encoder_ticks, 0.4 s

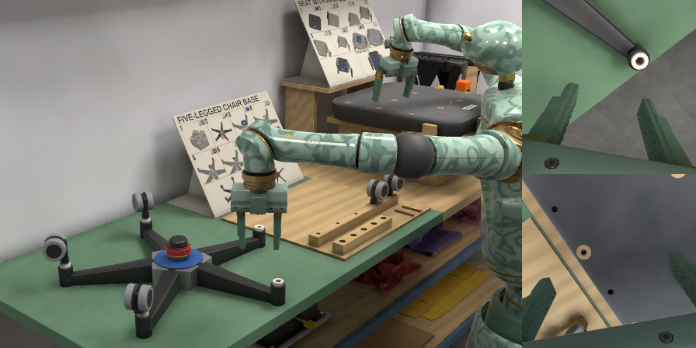R joints 156 62 -113 115 149 -124 132, 477 -330 273, 18 -14 -97, -64 -77 0, 110. L joints 129 61 -116 57 137 -111 137, 573 563 147, -1 3 -100, -96 -28 0, 58. Torso joints 174. Base. Camera 104 1836 758, 33 -89 -32, -94 -34 0
3828,2749,758,3358,3742,640,3549,110,3517,2737,731,2697,3605,782,3604,58,174,0,0,2048

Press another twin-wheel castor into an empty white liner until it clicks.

3829,2748,757,3358,3742,639,3549,110,3521,2743,733,2722,3602,780,3598,58,174,0,0,2048
